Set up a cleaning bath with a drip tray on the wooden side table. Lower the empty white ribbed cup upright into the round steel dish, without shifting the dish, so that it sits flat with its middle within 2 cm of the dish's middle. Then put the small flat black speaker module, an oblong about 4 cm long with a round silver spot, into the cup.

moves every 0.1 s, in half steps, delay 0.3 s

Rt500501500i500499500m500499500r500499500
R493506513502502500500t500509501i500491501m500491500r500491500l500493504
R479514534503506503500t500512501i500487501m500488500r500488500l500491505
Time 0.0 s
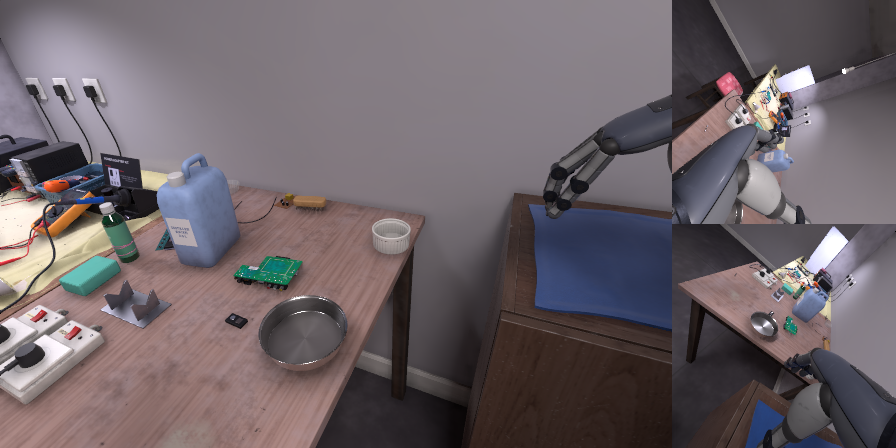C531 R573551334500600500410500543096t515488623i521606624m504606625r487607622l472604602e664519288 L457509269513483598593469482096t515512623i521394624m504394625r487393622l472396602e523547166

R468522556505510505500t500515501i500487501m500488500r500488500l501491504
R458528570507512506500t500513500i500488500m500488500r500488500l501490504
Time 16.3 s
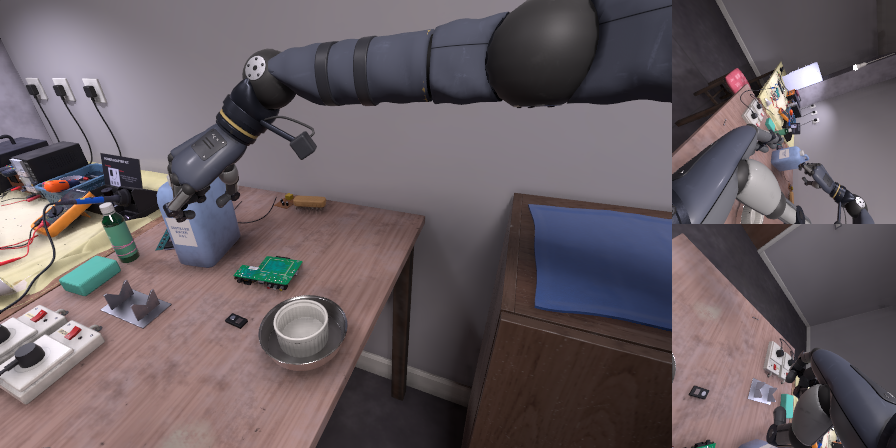C531 R445562369467589531429499429021t517522606i517572608m506544574r490540566l478539560e546511339 L457538269513483598593469482096t515512623i521394624m504394625r487393622l472396602e524574165

R500542500e500540500 L502542500e500540500
R500540500e500542500 L500540500e500540500
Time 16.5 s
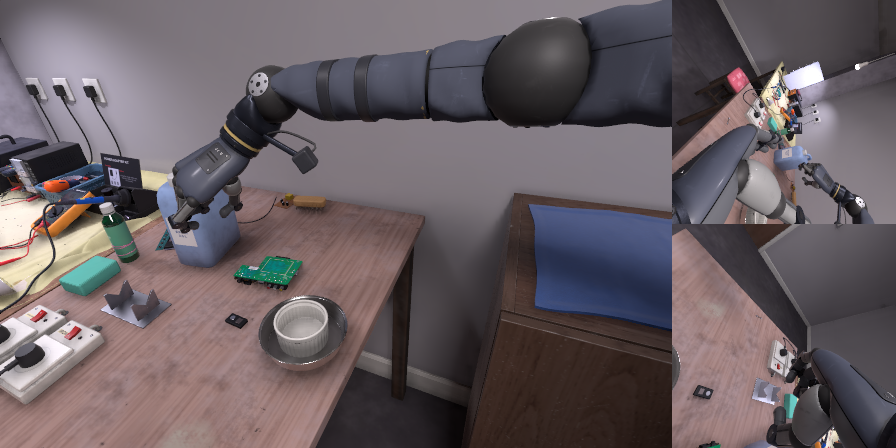C531 R445567369467589531429499429021t517522606i517572608m506544574r490540566l478539560e546516339 L457543269513483598593469482096t515512623i521394624m504394625r487393622l472396602e524579165

R500538500e502540500 L500538500e500540500
R500540498e502540500 L500540500e500540500
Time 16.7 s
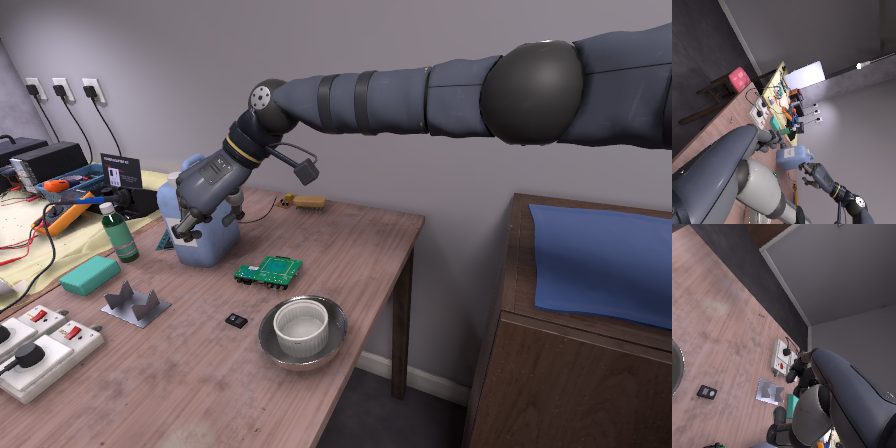C531 R445571369467589531429499429021t517522606i517572608m506544574r490540566l478539560e546520339 L457547268513483598593469482096t515512623i521394624m504394625r487393622l472396602e524583165

R500540500e500540500 L500540500e500540500
R500538500e500540500 L500538500e500540502
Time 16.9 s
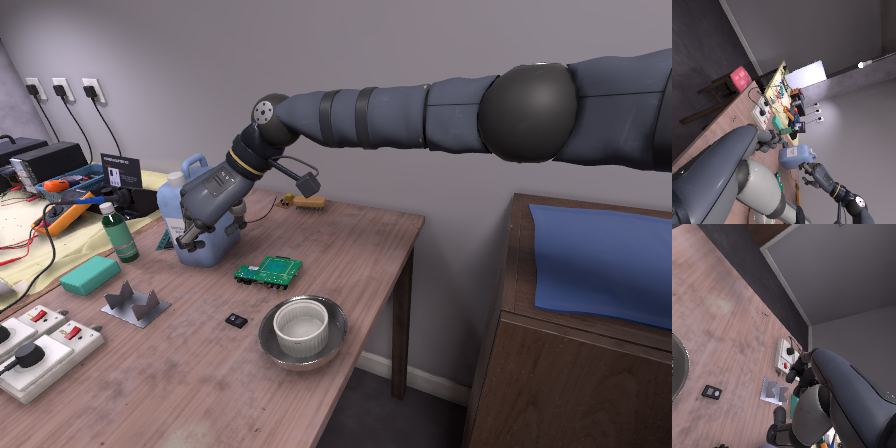C531 R445575369467589531429499430021t517522606i517572608m506544574r490540566l478539560e546524339 L457552269513483598593469482096t515512623i521394624m504394625r487393622l472396602e524588165

R500538500e500540500 L500538500e500540500
R500542500e500540500 L500542500e500540498
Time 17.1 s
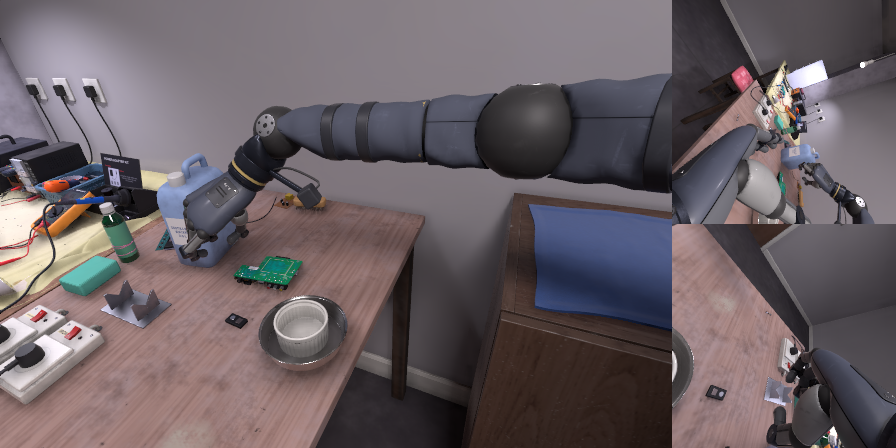C531 R445580369467589531429499429021t517522606i517572608m506544574r490540566l478539560e546529339 L457556269513483598593469482096t515512623i521394624m504394625r487393622l472396602e524592165

R500542500e500540500 L500542500e500540498
R500538500e502540500 L500540500e500540500
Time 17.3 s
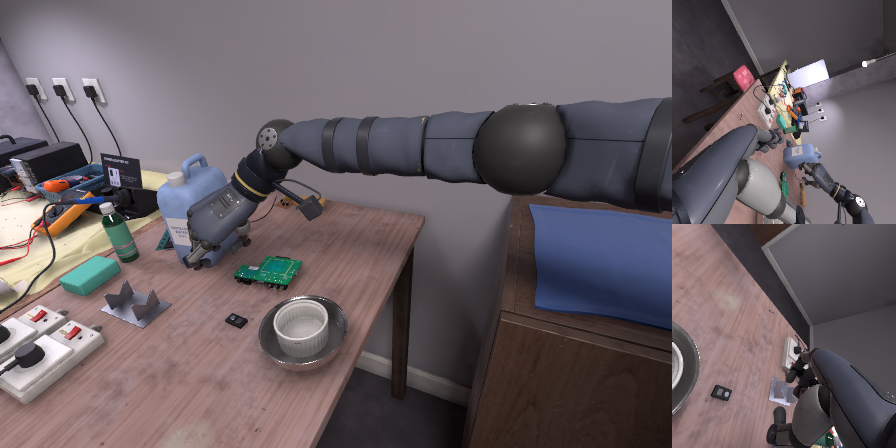C531 R445584369467589531429499429021t517522606i517572608m506544574r490540566l478539560e546533339 L457560269513483598593469482096t515512623i521394624m504394625r487393622l472396602e524597165

R500538500e501540502 L500538500e500540500
R500540500e502540500 L500538498e500542500
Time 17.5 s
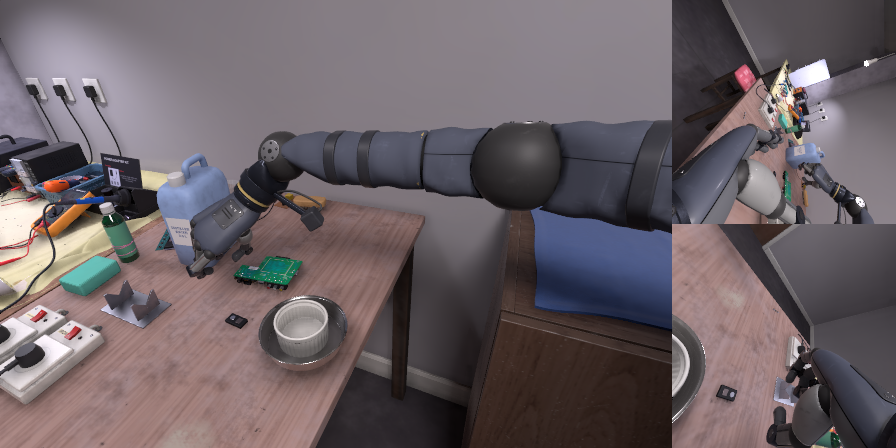C531 R445589369467589531429499429021t517522606i517572608m506544574r490540566l478539560e546538339 L457565269513483598593469482096t515512623i521394624m504394625r487393622l472396602e524601165

R500540500e500542500 L500540500e500542500
R500540500e500542500 L500542500e502542500
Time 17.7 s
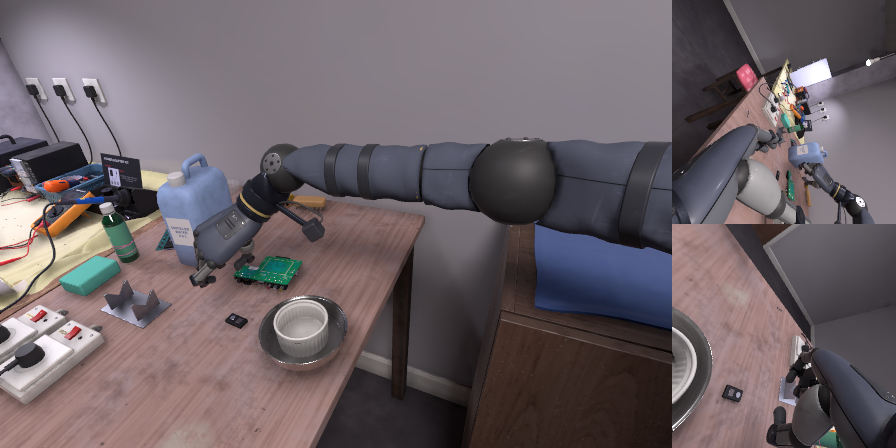C531 R445593369467589531429498429021t517522606i517572608m506544574r490540566l478539560e546542339 L457569269513483598593469482096t515512623i521394624m504394625r487393622l472396602e524605165

R500540500e500542500 L500540500e500542500
R500540500e501540502 L500540500e500542500
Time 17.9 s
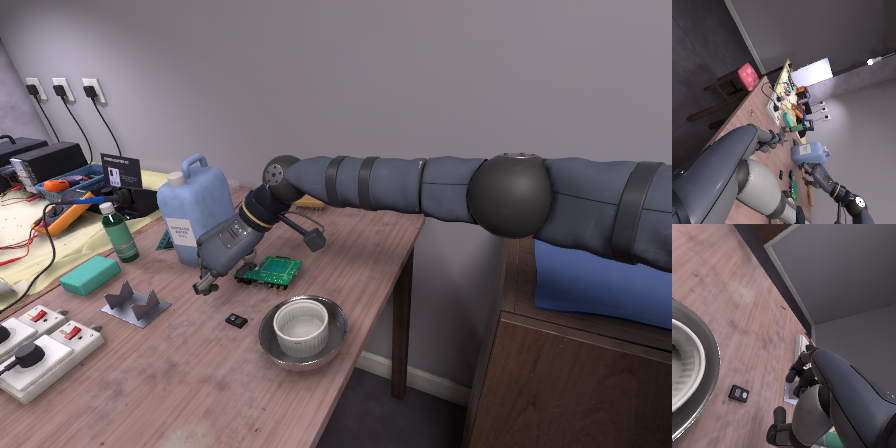C531 R445597369467589531429499429021t517522606i517572608m506544574r490540566l478539560e546546339 L457574269513483598593469482096t515512623i521394624m504394625r487393622l472396602e523610165

R500534498e503538503 L500534500e500542502
R500526500e503534503 L500526500e499538506
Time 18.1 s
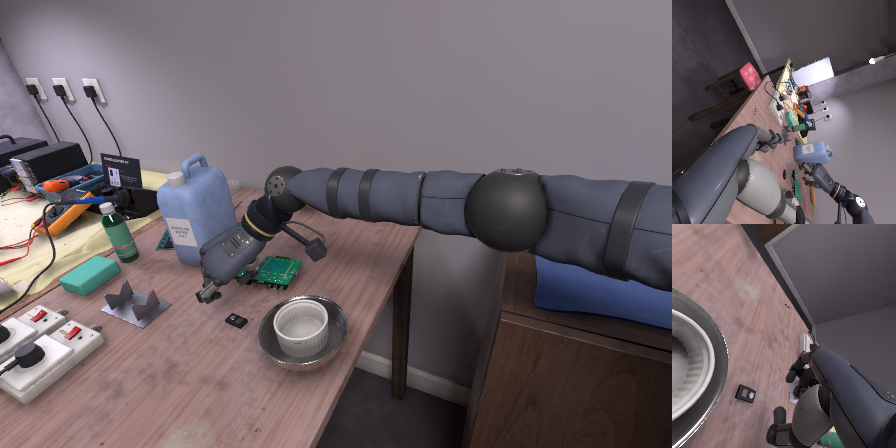C531 R445602369467589531429499429021t517522606i517572608m506544574r490540566l478539560e546551339 L457578269513483598593469482096t515512623i521394624m504394625r487393622l472396602e523615165

R500518500e501524502 L502518500e499528504
R502512500 L502512499e500514500
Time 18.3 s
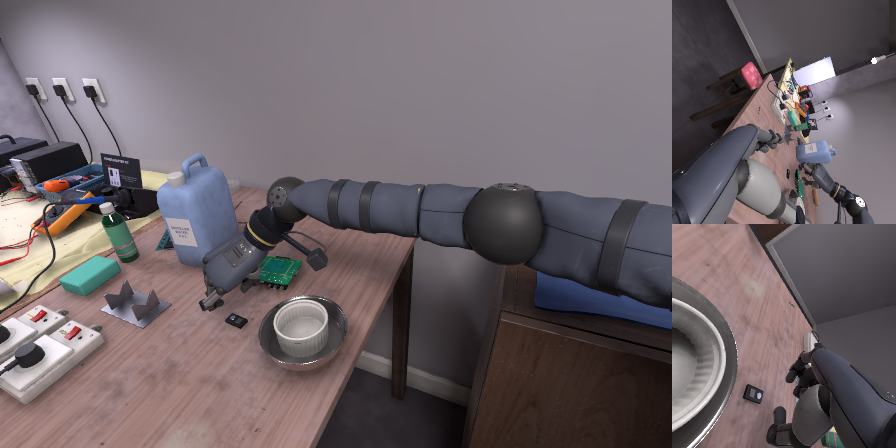C531 R445606369467589531429498429021t517522606i517572608m506544574r490540566l478539560e546556339 L457583269513483598593469482096t515512623i521394624m504394625r487393622l472396602e523619165

L500504498
hold
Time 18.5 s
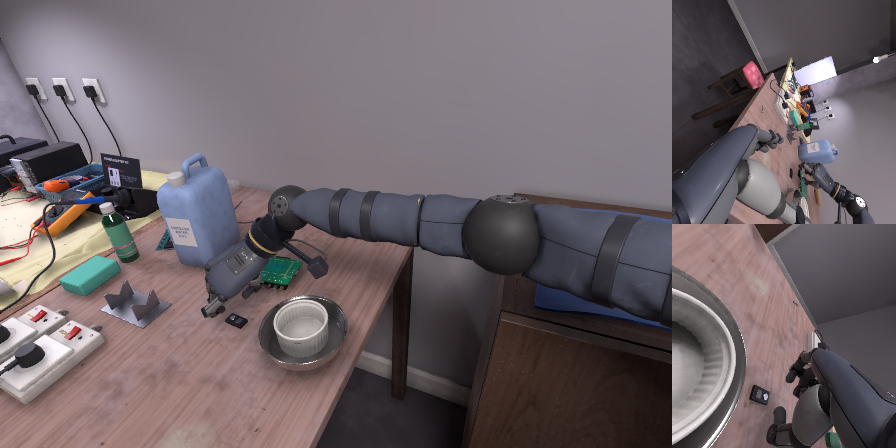C531 R445609369467589531429498429021t517522606i517572608m506544574r490540566l478539560e546559339 L457586269513483598593469482096t515512623i521394624m504394625r487393622l472396602e523624166

hold
hold
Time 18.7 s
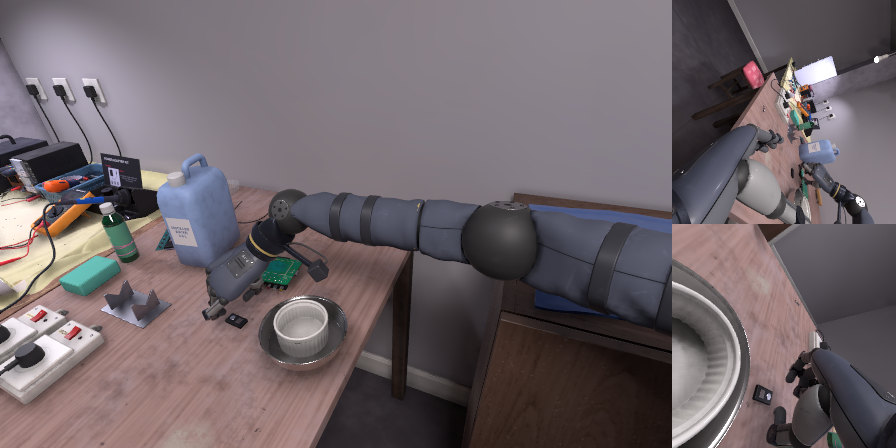C531 R445611369467589531429498429021t517522606i517572608m506544574r490540566l478539560e547561339 L457587269513483598593469482096t515512623i521394624m504394625r487393622l472396602e523625166

hold
R498516500
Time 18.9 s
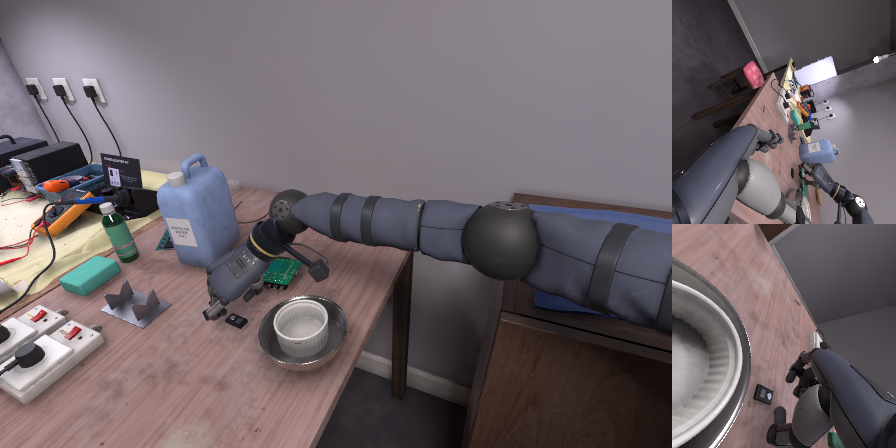C531 R445611369467589531429498429021t517522606i517572608m506544574r490540566l478539560e547561339 L457587268513483598593469482096t515512623i521394624m504394625r487393622l472396602e523625166

R498530500
R498534500
R498530500
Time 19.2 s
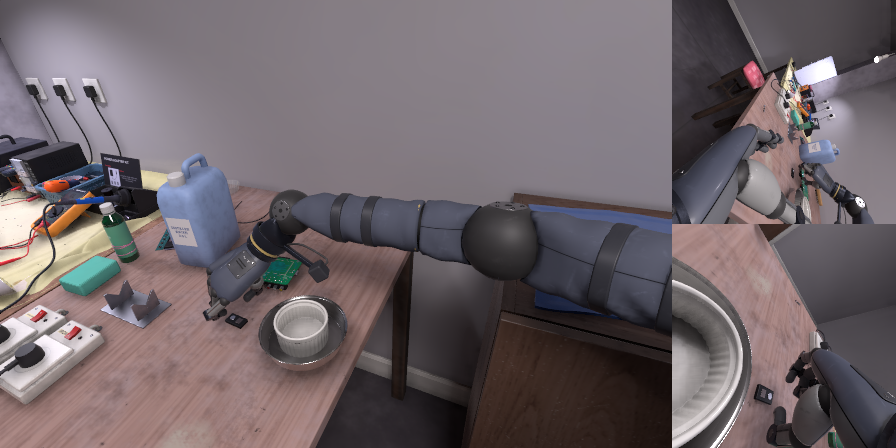C531 R445611369467589531429499429021t517522606i517572608m506544574r490540566l478539560e547561339 L457587268513483598593469482096t515512623i521394624m504394625r487393622l472396602e523625166

R500526500
R500522500
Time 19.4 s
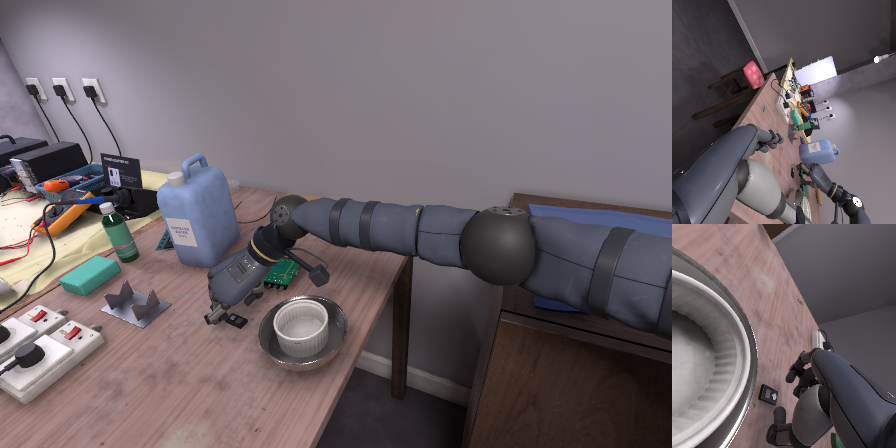C531 R445614369467589531429499429021t517522606i517572608m506544574r490540566l478539560e545562338 L457587268513483598593469482096t515512623i521394624m504394625r487393622l472396602e523625166

R500516500
R500512500
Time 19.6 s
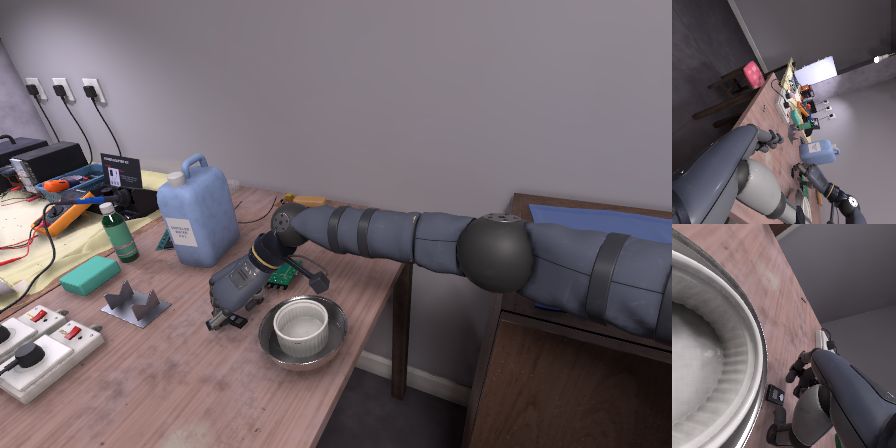C531 R445618369467589531429499429021t517522606i517572608m506544574r490540566l478539560e544564337 L457587268513483598593469482096t515512623i521394624m504394625r487393622l472396602e523625166

hold
R500504500
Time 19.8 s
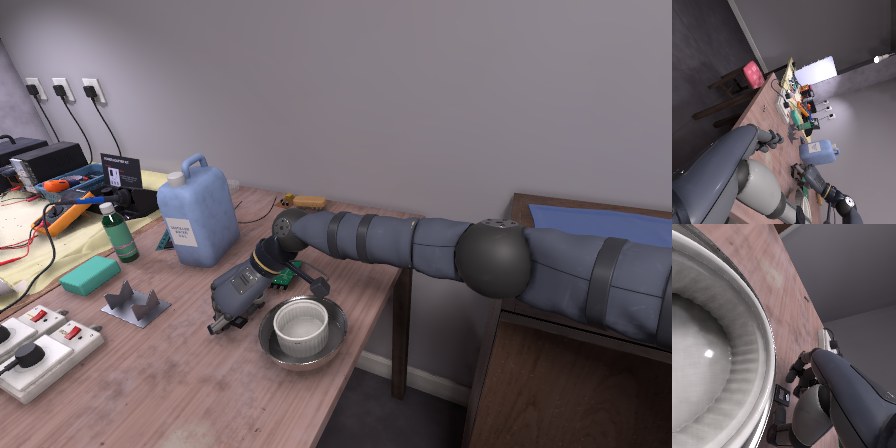C531 R445620369467589531429499429021t517522606i517572608m506544574r490540566l478539560e544565336 L457587268513483598593469482096t515512623i521394624m504394625r487393622l472396602e523625166

Rt500501500
hold
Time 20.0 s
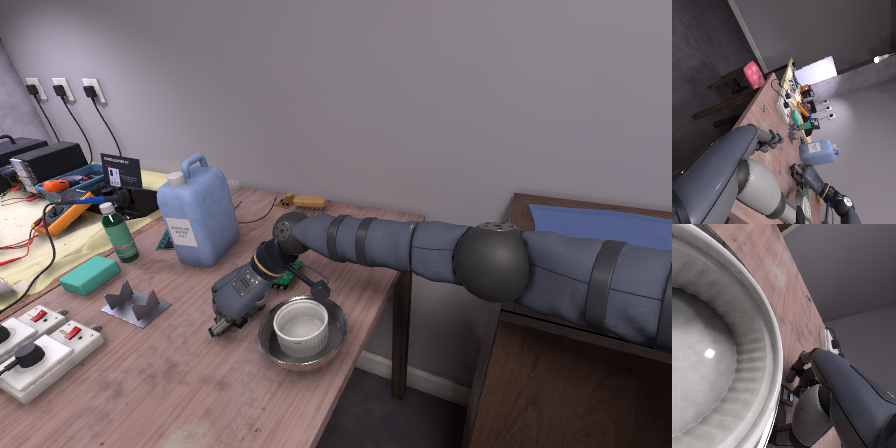C531 R445621369467589531429498429021t517522606i517571608m506544574r490540566l478539560e543565335 L457587268513483598593469482096t515512623i521394624m504394625r487393622l472396602e523625166

Rt500504500i500496500
Rt500505500i500495500
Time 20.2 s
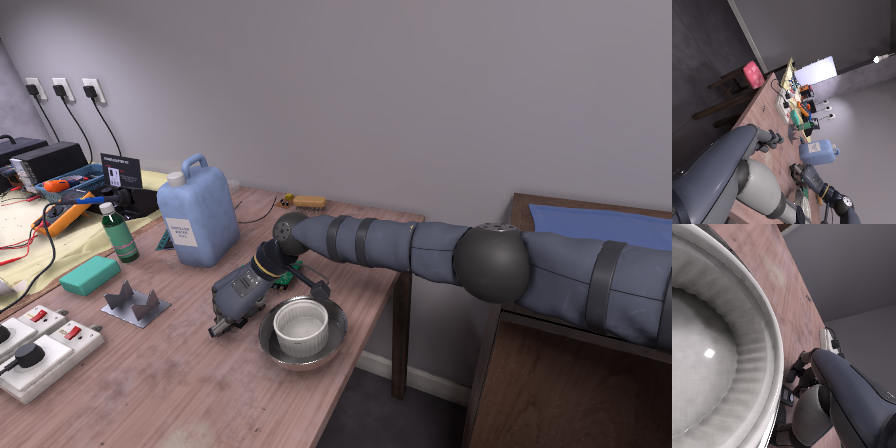C531 R445621369467589531429498430021t517522606i517571608m506544574r490540566l478539560e543565335 L457587268513483598593469482096t515512623i521394624m504394625r487393622l472396602e523625166

hold
Ri501495500
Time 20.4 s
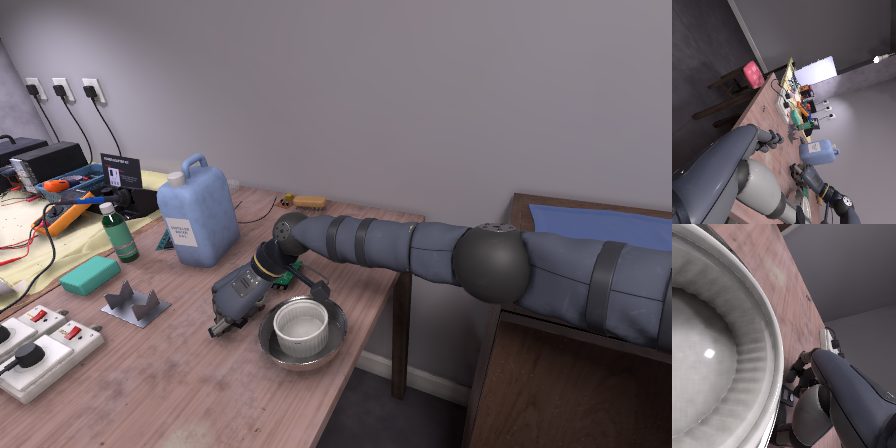C531 R445621369467589531429498430020t517522606i517571607m506544574r490540566l478539560e543565335 L457587268513483598593469482096t515512623i521394624m504394625r487393622l472396602e523625166

Rt501502500
Rt501502500i501496500
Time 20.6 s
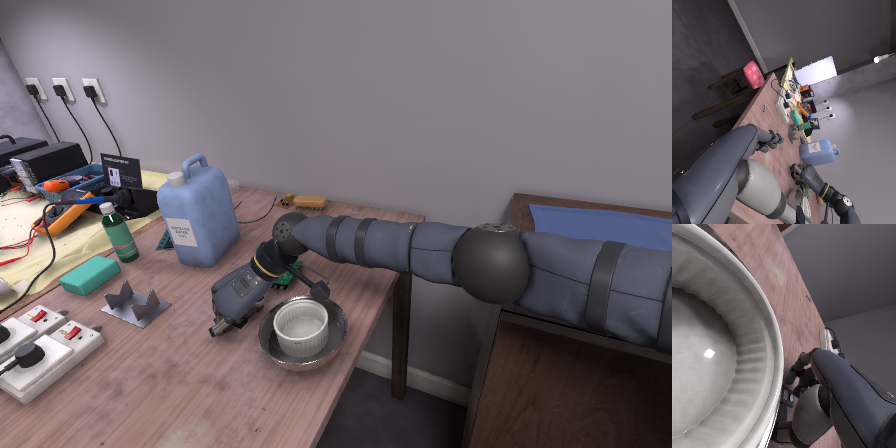C531 R445621369467589531429498429015t517526606i517568607m506544574r490540566l478539560e543565335 L457587268513483598593469482096t515512623i521394624m504394625r487393622l472396602e523625166

Rt501503500i500496500
Rt500501500i499500500
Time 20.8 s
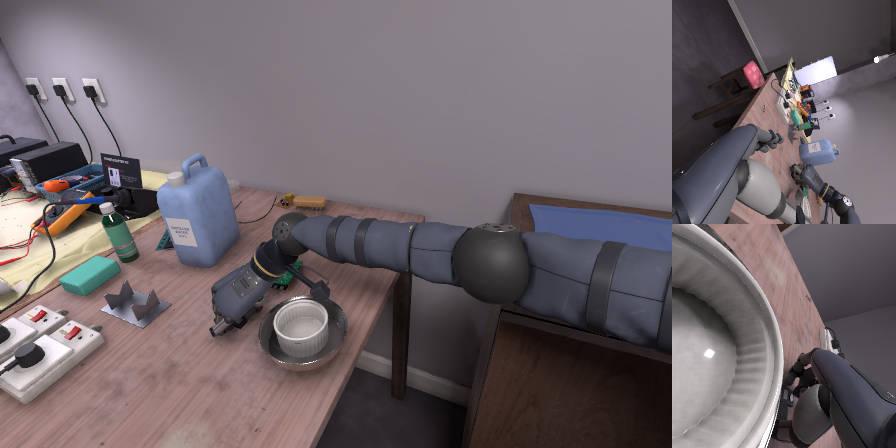C531 R445621369467589531429498429013t517527606i518566607m506544574r490540566l478539560e543565335 L457587268513483598593469482096t515512623i521394624m504394625r487393622l472396602e523625165

Ri500499499m500500499r500500499l501500499
Rt500502499i500497499m500500497r500500497l501500497
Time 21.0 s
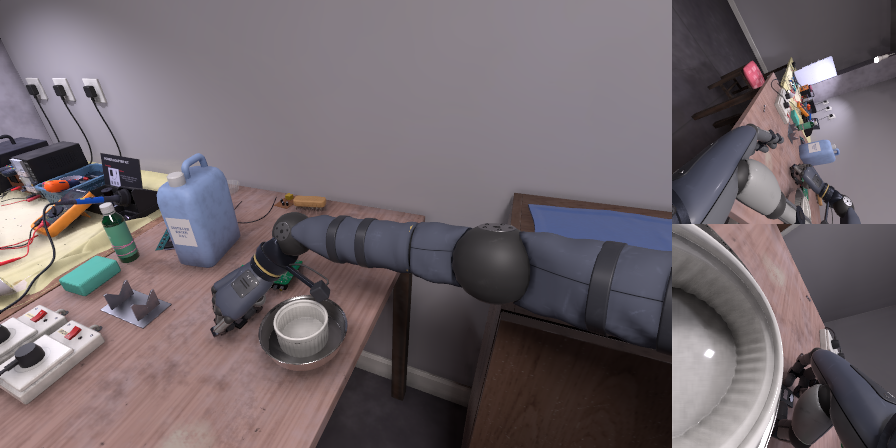C531 R445621369467589531429498430011t517528606i518564607m506544574r490540566l478539560e543565335 L457587268513483598593469482096t515512623i521394624m504394625r487393622l472396602e523625166

hold
Rt501503499i501496499m500500497r500500497l500500497
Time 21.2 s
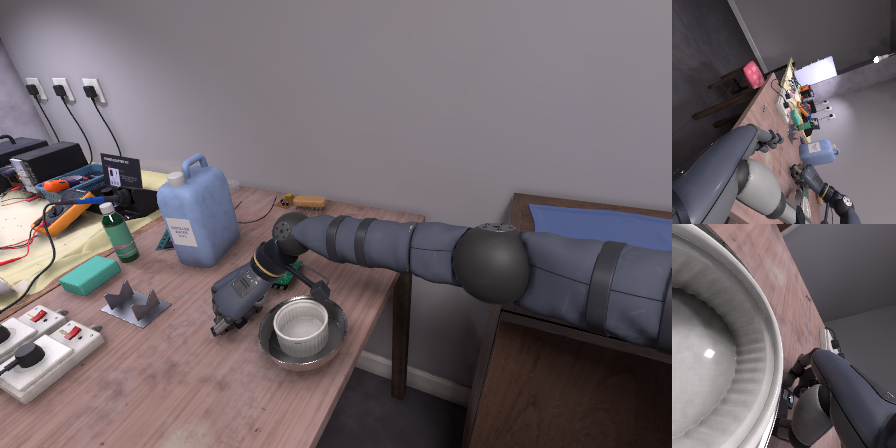C531 R445621369467589531429498429010t517529606i518564607m506544574r490540566l478539560e543565335 L457587268513483598593469482096t515512623i521394624m504394625r487393622l472396602e523625166

R500500500i501495499m500500497r500500497
R500482500496504499500m500500497r500500497l500500498
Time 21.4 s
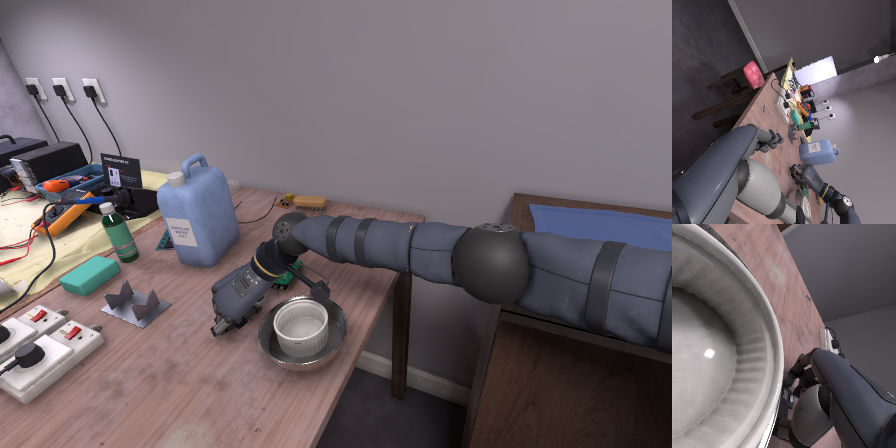C531 R445621369467589531429498430010t517529606i518564607m506544572r490540564l479539558e543565335 L457587268513483598593469482096t515512623i521394624m504394625r487393622l472396602e523625166

R500462500492510498500t499502500m500500497r500500497l501501498
R500448502486518499500t499501500i500497499m500500497r500501498l500501498
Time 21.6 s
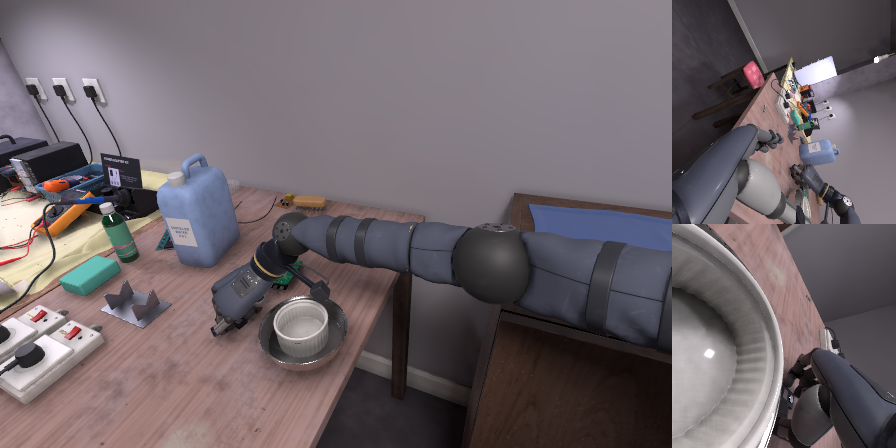C531 R445621369467589531429498430009t518530606i518564607m506544571r490540563l479539556e543565335 L457587268513483598593469482096t515512623i521394624m504394625r487393622l472396602e523625166

R500448502480524497500m500500499
R500450502478528497500r499501500 L500500500
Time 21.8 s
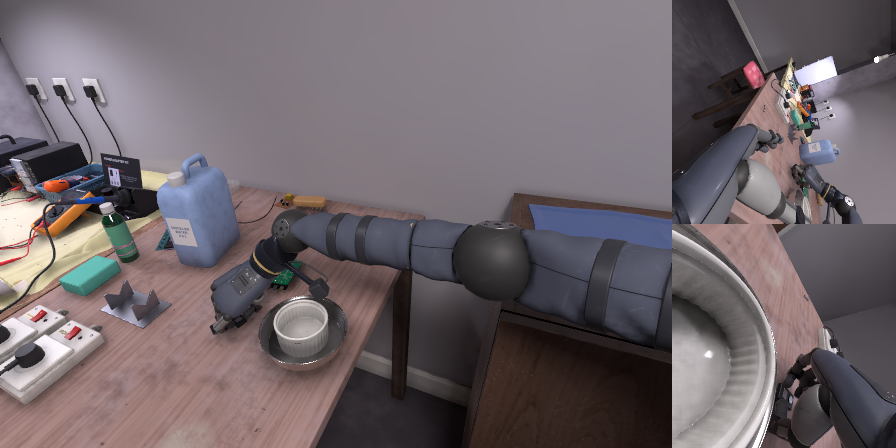C531 R445619369468590530428497431009t518530606i518563608m506544569r490540561l479539555e543565335 L457587269513483598593469482096t515512623i521394624m504394625r487393622l472396602e523625166

R500454502478530497500m500500501l500500501
R504456501476530498500
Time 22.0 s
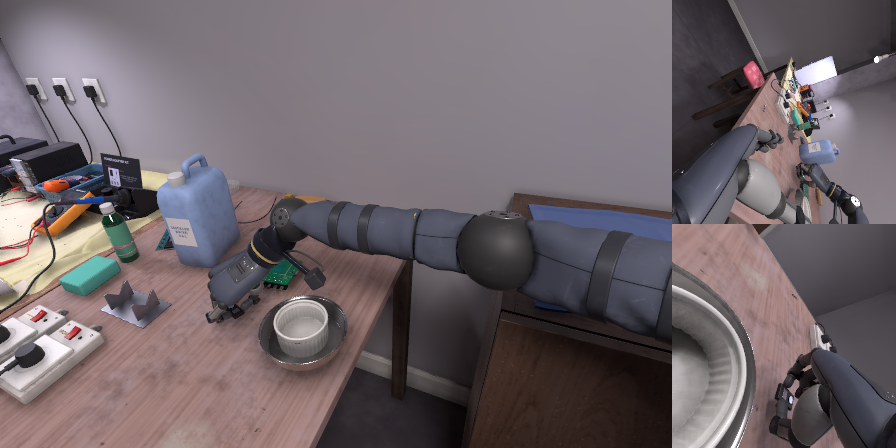C531 R445613369471592527422494437009t518530606i518563608m506544567r491540560l479540554e545563337 L457587268513483598593469482096t515512623i521394624m504394625r487393622l472396602e523625166

R509458498476528498500e523478522
R515462497478528497500e533480526
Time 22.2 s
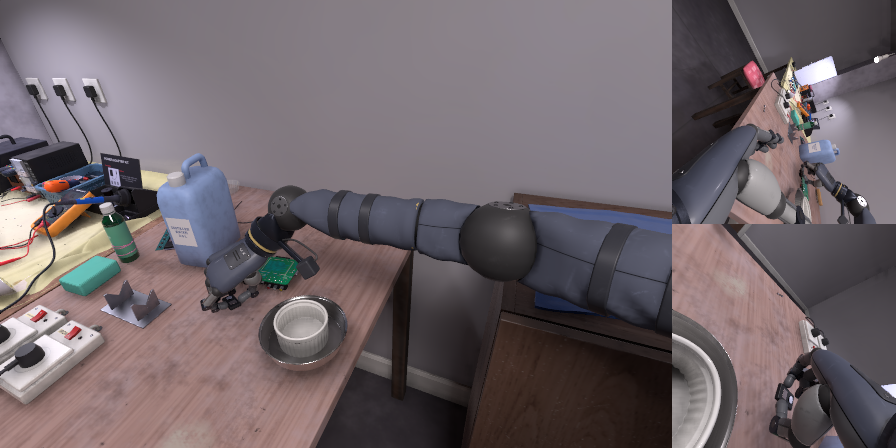C531 R445608369475594522416490447009t518530606i518563608m506544567r490541560l479540554e546560339 L457587268513483598593469482096t515512623i521394624m504394625r487393622l472396602e523625166

R520468493476528496500e536482529
R525474490476530498500
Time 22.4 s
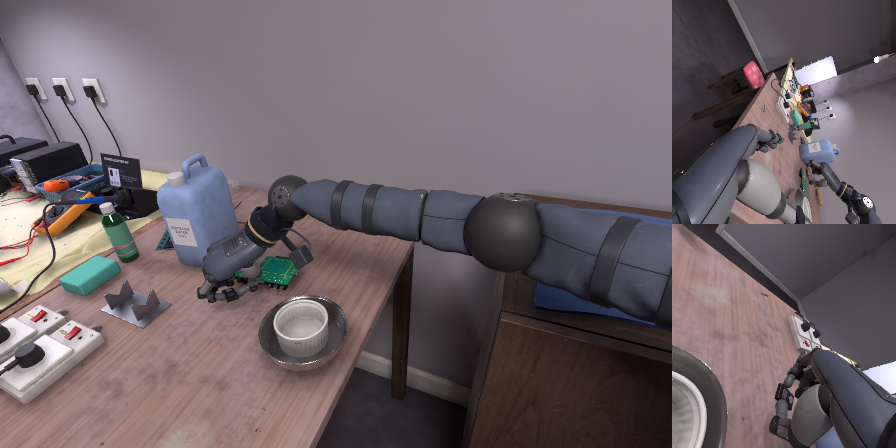C531 R446603369478596516410486458009t518530606i518563608m506544567r490541560l478540554e547559340 L457587269513483598593469482096t515512623i521394624m504394625r487393622l472396602e523625166

R530480489476530498500
R534488488476528496500
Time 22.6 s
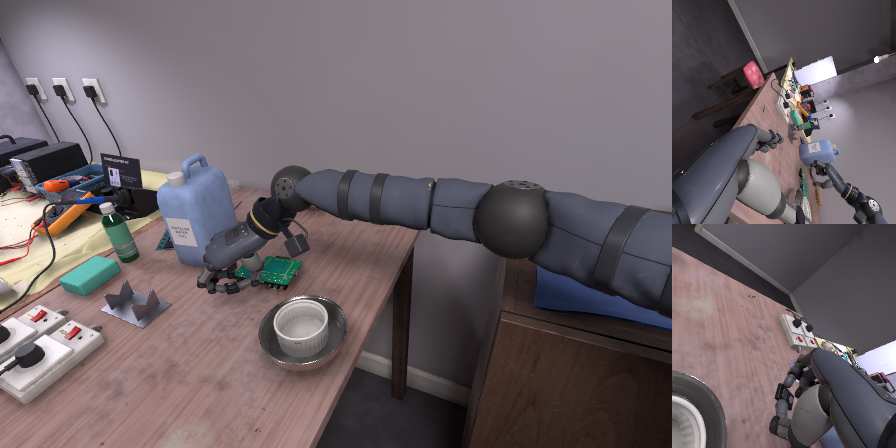C531 R447600368480598510406484469009t518530606i518563608m506544567r490541560l478540554e551556343 L457587269513483598593469482096t515512623i521394624m504394625r487393622l472396602e523625165

R534494488476528496500t499501499i501496498
R534498488476530498500t499503499i501495498l501500499
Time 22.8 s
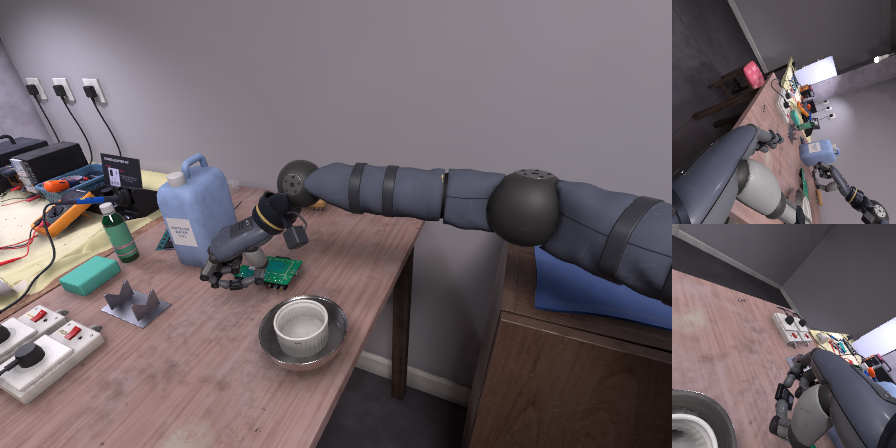C531 R450597367482598503403483481009t518530606i518563608m506544567r490541560l478540554e556554347 L457587269513483598593469482096t515512623i521394624m504394625r487393622l472396602e523625166

R536498486476530498500i501494497m500500499r500501499
R536500486476528496500m500501498r500501498
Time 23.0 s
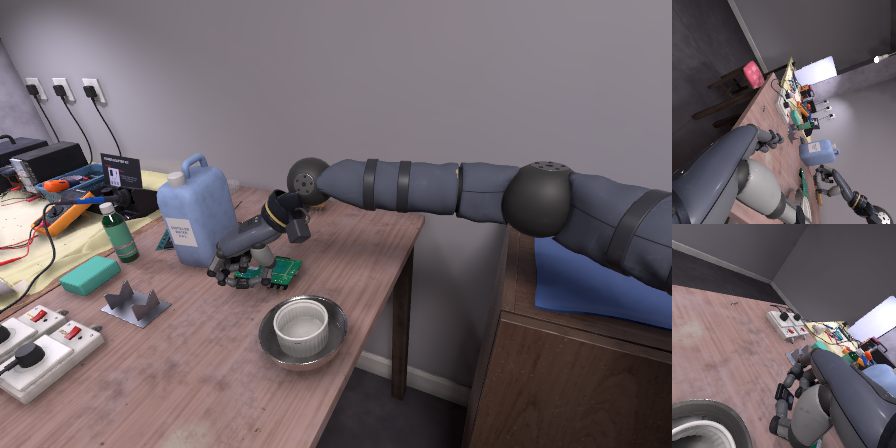C531 R454596365483598497402483493009t518530606i518563608m506544567r490541560l478540554e561554350 L457587269513483598593469482096t515512623i521394624m504394625r487393622l472396602e523625166

R537500484474528496500l500501499
R537500484474528496500m500500498l500501499
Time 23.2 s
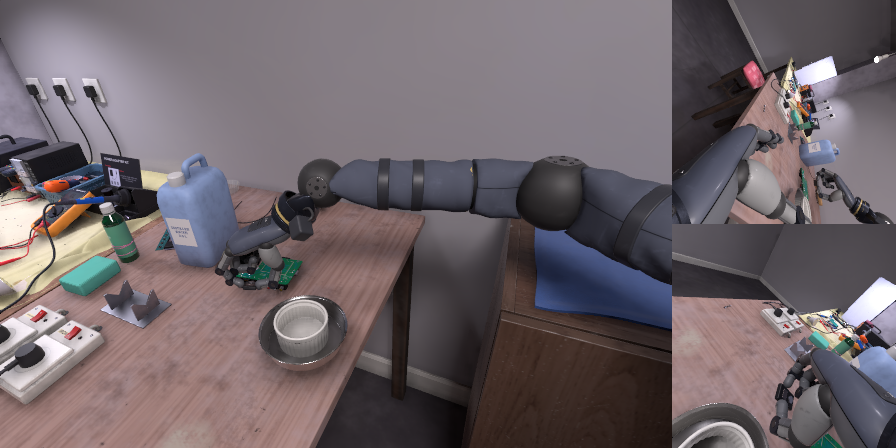C531 R458596363482598490402483506009t517530606i518563608m506544567r490541560l479540554e567553353 L457587269513483598593469482096t515512623i521394624m504394625r487393622l472396602e523625166

R539500485476530496500t500502499i501496498
R541502485476530496500i501495498m500500501e549486512
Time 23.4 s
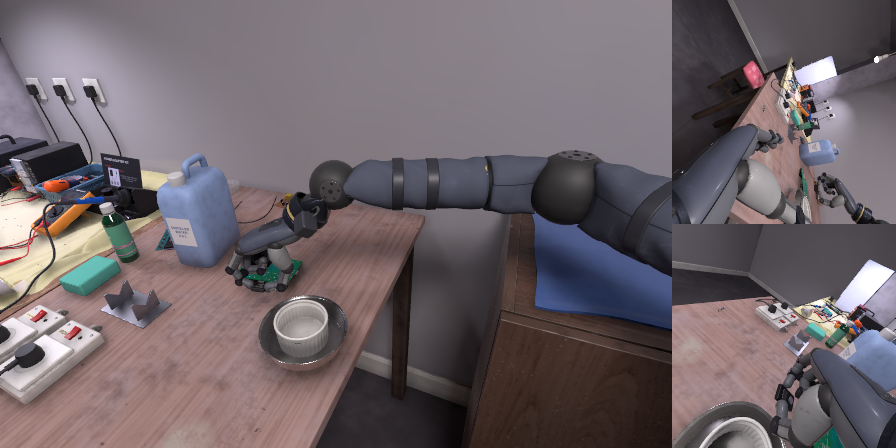C531 R462596361482597483403485518009t517530607i518563608m506544566r490542559l479540553e572552355 L457587269513483598593469482096t515512623i521394624m504394625r487393622l472396602e523625166

R541502485478528497500i501496498r500500501l500499501
R539502485480524497500m500500502
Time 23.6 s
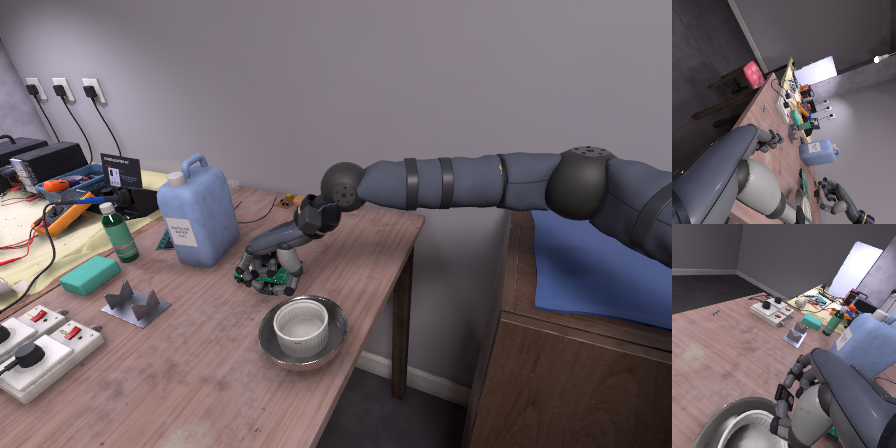C531 R466596360481595476405489530009t517530607i518563608m506544565r490542558l478541553e577552356 L457587269513483598593469482096t515512623i521394624m504394625r487393622l472396602e523625166

R534506486482520498500t499502499r500500502l501499502
R525510490486514499500m500499501
